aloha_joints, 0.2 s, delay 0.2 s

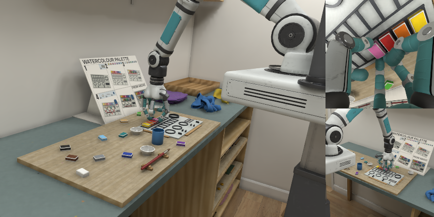R joints -1 49 103 0 28 -12, 580 6 41, 0 0 -100, 97 22 0, 24, tips 0 -31 146, 26 -8 108, 8 12 147, -8 12 147, -26 -8 109. Torso joints 778. Base. Camera -186 875 406, 62 -74 -27, -75 -65 9
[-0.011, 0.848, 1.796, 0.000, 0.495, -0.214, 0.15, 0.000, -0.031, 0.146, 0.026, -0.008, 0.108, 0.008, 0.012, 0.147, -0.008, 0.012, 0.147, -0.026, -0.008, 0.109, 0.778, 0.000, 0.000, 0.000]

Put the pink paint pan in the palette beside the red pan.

[-0.010, 0.849, 1.795, 0.000, 0.494, -0.214, 0.24, 0.000, -0.043, 0.146, 0.025, -0.008, 0.108, 0.011, 0.017, 0.147, -0.011, 0.017, 0.147, -0.026, -0.008, 0.108, 0.779, 0.000, 0.000, 0.000]
